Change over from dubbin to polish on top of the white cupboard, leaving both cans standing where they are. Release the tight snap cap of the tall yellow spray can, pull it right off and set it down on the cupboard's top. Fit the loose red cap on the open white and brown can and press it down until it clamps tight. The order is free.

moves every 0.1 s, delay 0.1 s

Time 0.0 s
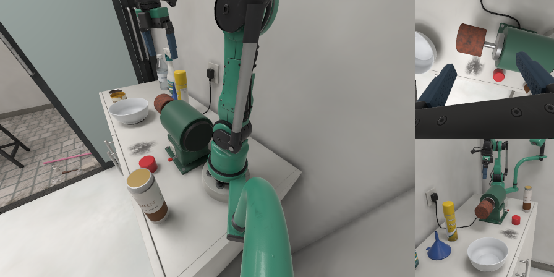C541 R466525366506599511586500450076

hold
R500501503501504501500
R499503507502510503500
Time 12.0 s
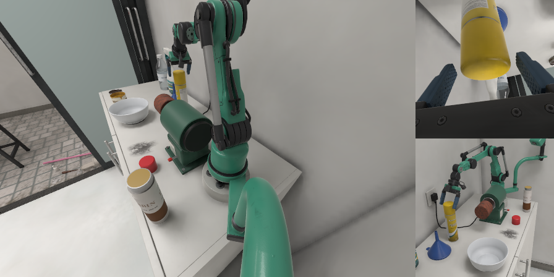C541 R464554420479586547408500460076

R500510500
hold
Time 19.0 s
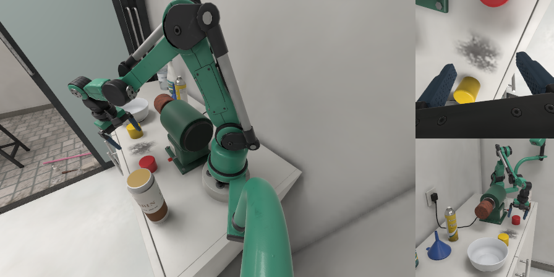C541 R433581336514598517456521413076

R519500476486474489500
R519500479487476490500
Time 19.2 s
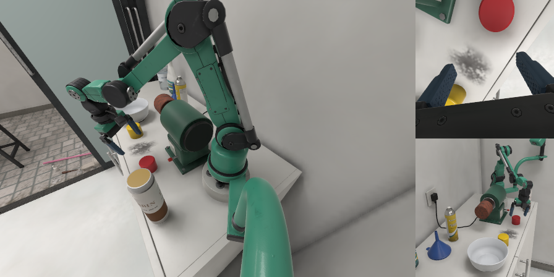C541 R437581331520597511475515404076

R515500484490481492500
R511500489492486494500
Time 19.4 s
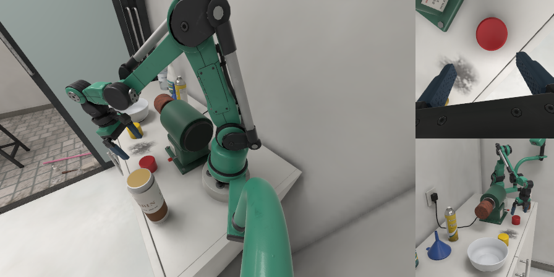C541 R440581327525597506490509401076

R506499494496493497500
hold
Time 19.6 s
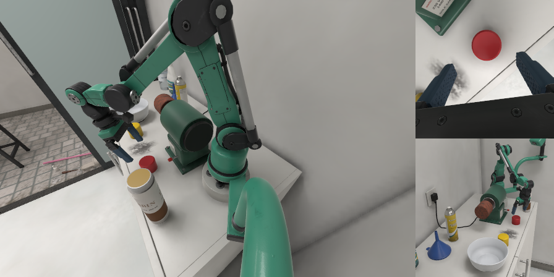C541 R443581324529596503503503400076

R500500500500500500500
hold
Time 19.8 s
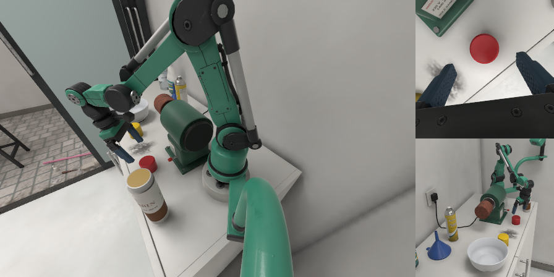C541 R444581323531595502507500400076

R500501500
R502507500
R504514500
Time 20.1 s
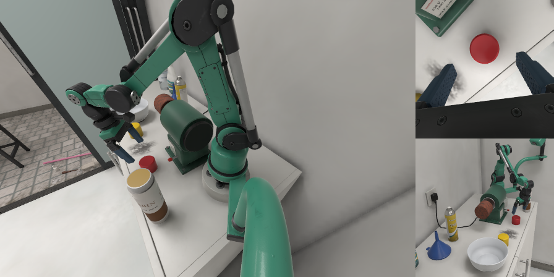C541 R444581323531595502507500400076

R506522501
R507526501
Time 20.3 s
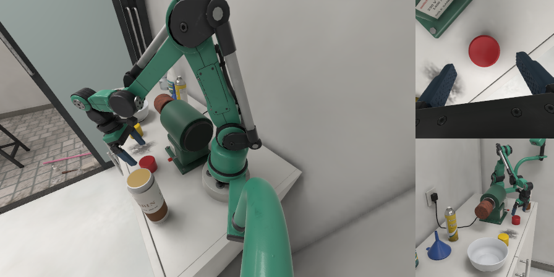C541 R445585323531595502507500400076

R508529501
R508528501
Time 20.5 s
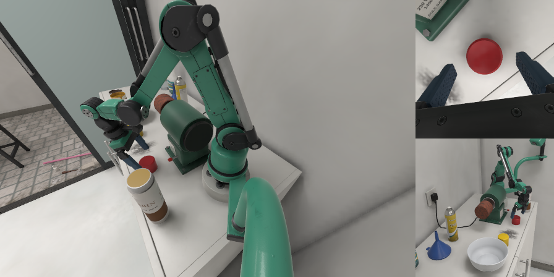C541 R447591323531595502507500400076

R507524501
R506518500
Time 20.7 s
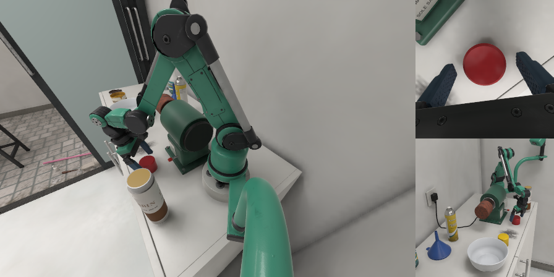C541 R449597324531595502507500400076

R503510500
hold
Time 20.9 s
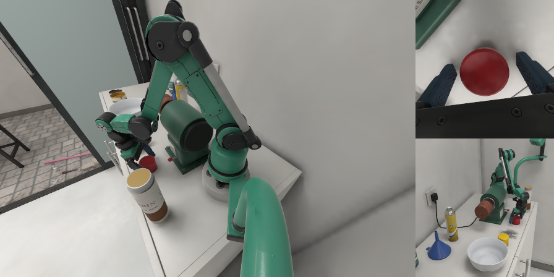C541 R450599324531595502507500400076

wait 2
R500500500500500500460
R500500500500500500460
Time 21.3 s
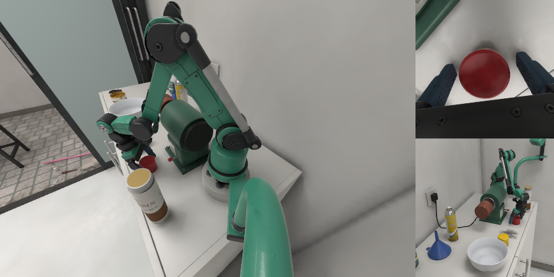C541 R450600324531595502507500400076

R500500500500500500460
R500500500500500500460
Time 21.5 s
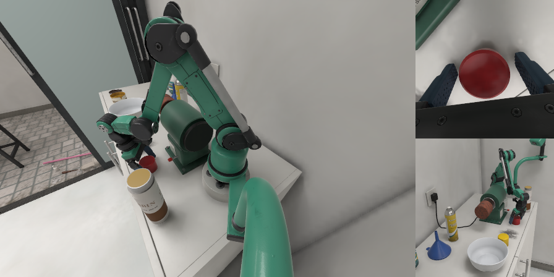C541 R450600324531595502507500400062

R500500500500500500460
R500500500500500500490
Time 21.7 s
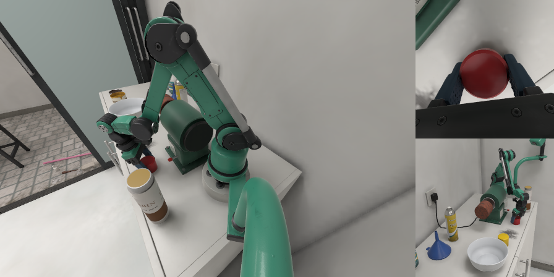C541 R450600324531595502507500400047

R500495500500500500490
R500485500500500500490
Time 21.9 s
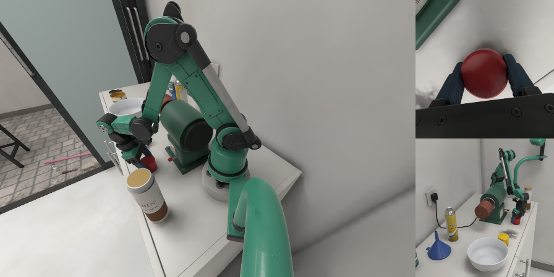C541 R450600324531595502507500400046

R500473500500500500490
R500461499
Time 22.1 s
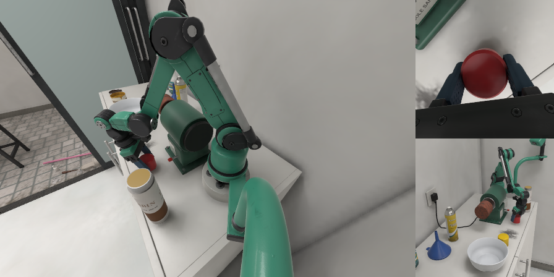C541 R450596324531595502507500400046

R500452497500499500500
R500448495
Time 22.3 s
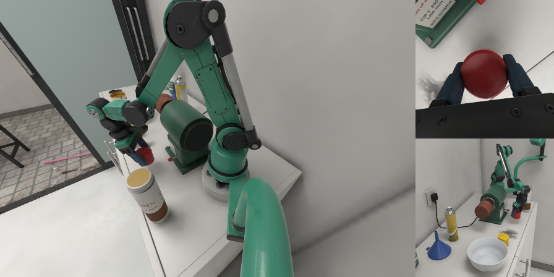C541 R450590324531595502507500400045

R499447494500498500500
R499447494
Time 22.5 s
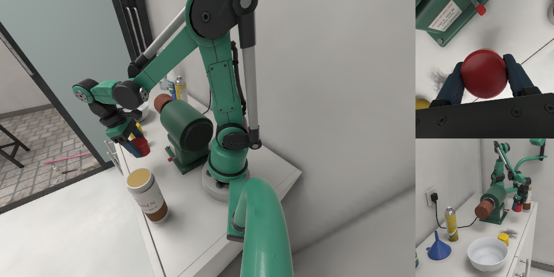C541 R450576322530595503508500400045

R500448490500497500500
R500451483500495500500
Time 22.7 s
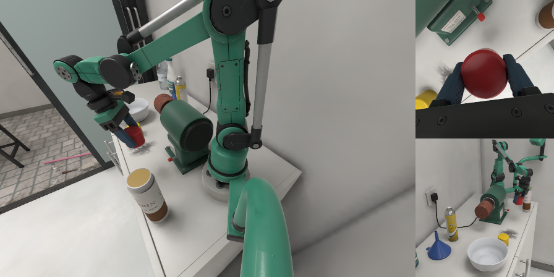C541 R449565321530595503510500400045

R500458473500492500500
R502467462500489500500
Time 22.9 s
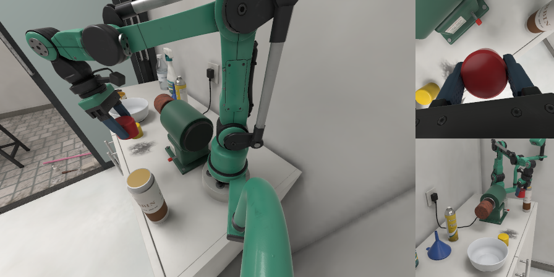C541 R450557318530595504513500401045

R505480454499487500500
R509490450499485500500
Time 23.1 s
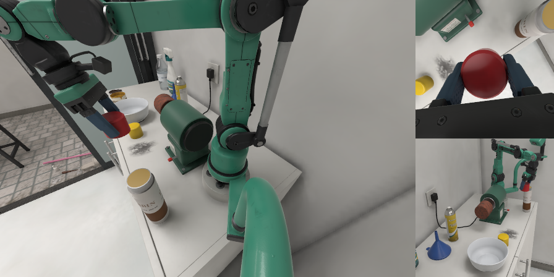C541 R450549308529595508523501403045

R514497450500485499500
R517500452500485499500
